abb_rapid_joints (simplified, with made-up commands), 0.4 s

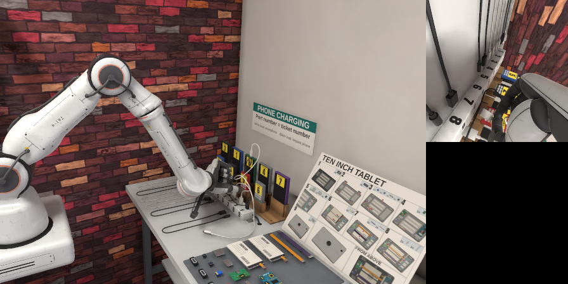R joints 8 42 110 -36 -62 -37, 795 40 83, 93 -9 -36, 9 100 -1, 0, tips 24 57 155, 26 75 156, 9 64 89, -15 61 80, -31 59 73. Torso joints 568. Base. Camera 134 -944 662, 46 83 -32, 88 -48 3
MoveAbsJ [8.2,42.1,109.5,-35.6,-62.3,-37.3], v10, fine, tool0;
g_MoveTo 0.0;
Set_thumb [24.1,56.6,155.0];
Set_index [26.4,75.3,156.3];
Set_middle [9.3,63.7,88.8];
Set_ring [-14.7,60.8,79.5];
Set_little [-31.2,59.4,72.5];
Set_torso [568.4];
Set_base [0.0,0.0,0.0];

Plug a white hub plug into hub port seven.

MoveAbsJ [8.2,41.9,109.6,-35.6,-62.3,-37.1], v10, fine, tool0;
Set_thumb [25.1,62.6,152.0];
Set_index [27.4,70.3,154.3];
Set_ring [-15.0,61.2,78.9];
Set_little [-31.2,59.4,71.5];
